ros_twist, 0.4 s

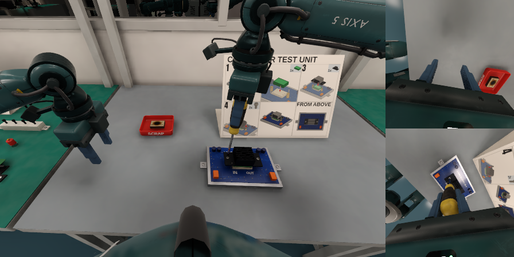R 409 -107 1013, 0 0 -100, 93 -37 0, 29. L 381 245 921, 0 0 -100, 100 -4 0, 56. Base. Head 0 43. Camera 112 0 1248, 73 0 -68, 0 -100 0

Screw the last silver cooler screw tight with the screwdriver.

right_twist: {linear: {x: -0.003, y: -0.001, z: 0.000}, angular: {x: 0.00, y: 0.01, z: 2.20}}
right_gripper: {position: 0.000}
left_twist: {linear: {x: 0.000, y: 0.000, z: 0.000}, angular: {x: 0.00, y: 0.00, z: 0.00}}
left_gripper: {position: 0.056}
cmd_vel: {linear: {x: 0.000, y: 0.000}, angular: {z: 0.000}}
head: {pan: 0.00, tilt: 0.00}
